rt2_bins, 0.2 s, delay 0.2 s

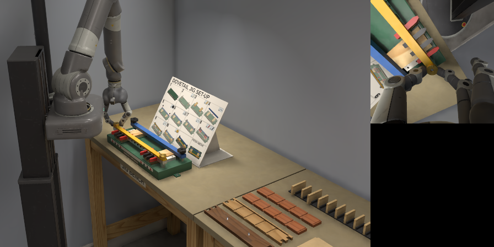R 204 328 100, -1 1 -100, -99 15 1, 18, tips 0 -23 175, 30 99 175, 0 18 177, -30 97 175. Base. Camera 299 -1865 1053, 9 91 -40, 99 -10 0

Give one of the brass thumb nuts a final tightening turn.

0 128 128 131 128 128 128 218 128 121 130 128 128 128 128 137 131 128 129 128 128 128 128
